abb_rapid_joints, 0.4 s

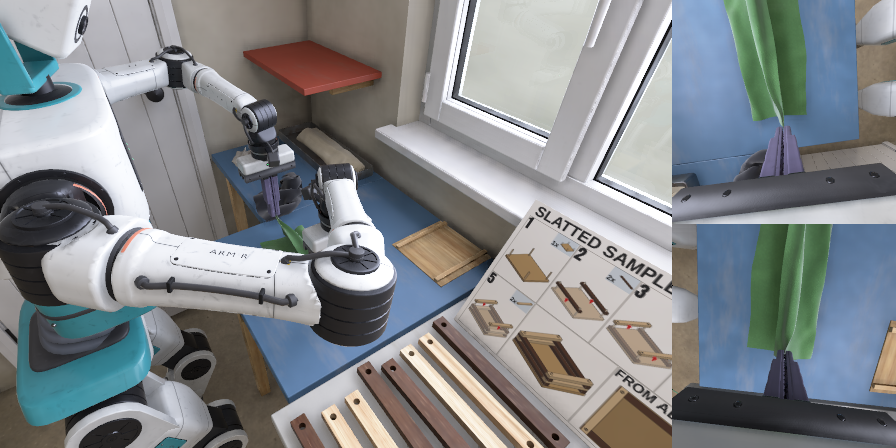R joints 84 42 -98 106 -98 80 -25, 438 -175 832, 1 -1 -100, 100 0 1, 2. L joints 86 34 -98 108 -97 81 -15, 419 117 849, 1 0 -100, -100 0 -1, 2. Torso joints 351. Base. Camera 147 -648 1452, 40 66 -63, 85 -52 -1
T_ROB_R: MoveAbsJ [84.0,41.7,-98.0,105.8,-98.4,79.9,-24.9], vmax, fine, tool0;
T_ROB_R: g_MoveTo 2.3;
T_ROB_L: MoveAbsJ [86.0,33.9,-97.6,107.6,-96.7,81.2,-15.3], vmax, fine, tool0;
T_ROB_L: g_MoveTo 1.7;
Set_torso [350.8];
Set_base [0.0,0.0,0.0];

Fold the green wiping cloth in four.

T_ROB_R: MoveAbsJ [81.7,42.1,-99.0,106.6,-99.7,78.3,-24.5], vmax, fine, tool0;
T_ROB_R: g_MoveTo 0.1;
T_ROB_L: MoveAbsJ [83.0,34.0,-99.6,109.8,-100.2,79.2,-12.5], vmax, fine, tool0;
T_ROB_L: g_MoveTo 0.0;
Set_base [0.1,0.0,0.0];
